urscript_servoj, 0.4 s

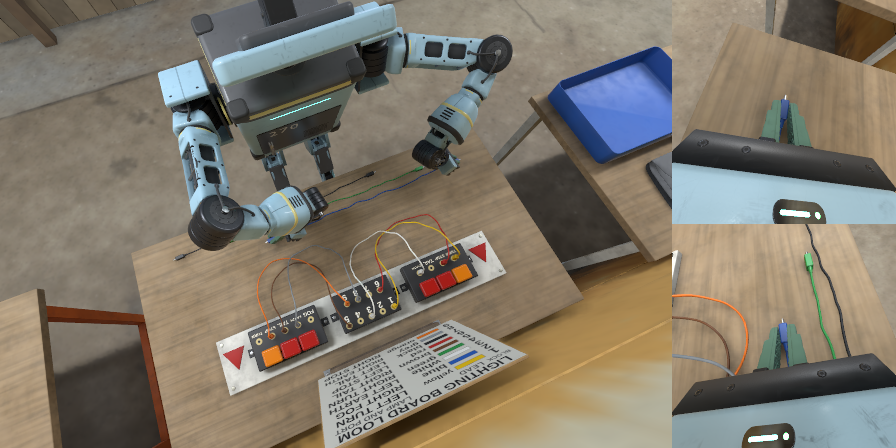R joints 120 10 -132 117 91 -96 14, 338 -208 893, 2 -74 -68, -100 -2 -2, 11. L joints 114 69 -128 129 48 -105 -23, 329 480 892, 1 73 -68, 100 0 2, 11. Torso joints 459. Base. Camera 688 -137 1885, -30 13 -95, 40 91 0
servoj([2.0932, 0.1692, -2.2973, 2.0485, 1.5942, -1.6830, 0.2378]) # right
rq_move(230) # right
servoj([1.9834, 1.2119, -2.2420, 2.2434, 0.8302, -1.8401, -0.3990]) # left
rq_move(230) # left
set_torso([0.459])
set_base([0.000, 0.000, 0.0000])

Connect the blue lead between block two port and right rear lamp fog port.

servoj([2.2656, 0.3391, -2.2370, 2.1775, 1.5639, -1.6381, 0.1897]) # right
rq_move(255) # right
servoj([2.0775, 1.1764, -2.0771, 2.3158, 1.0156, -1.8603, -0.3616]) # left
rq_move(255) # left
set_torso([0.460])
set_base([0.000, 0.000, 0.0001])
